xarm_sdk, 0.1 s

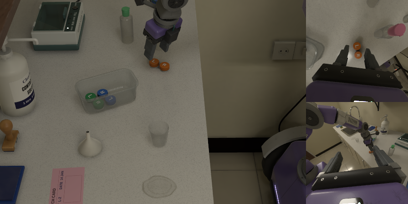R 372 -154 336, 45 85 -28, 87 -48 -7, 94. L 607 50 63, 20 -21 -96, -74 -67 -1, 48. Camera 583 1221 919, 2 -74 -67, -100 -1 -2
right.set_servo_cartesian([371.9, -154.4, 335.7, -166.0, -73.1, 47.7])
right.set_gripper_position(850)
left.set_servo_cartesian([607.1, 50.3, 63.2, -179.7, -16.9, -48.1])
left.set_gripper_position(434)

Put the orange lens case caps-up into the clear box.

right.set_servo_cartesian([372.0, -154.3, 335.7, -165.9, -73.1, 47.7])
left.set_servo_cartesian([608.1, 49.3, 56.8, -179.7, -17.2, -48.4])
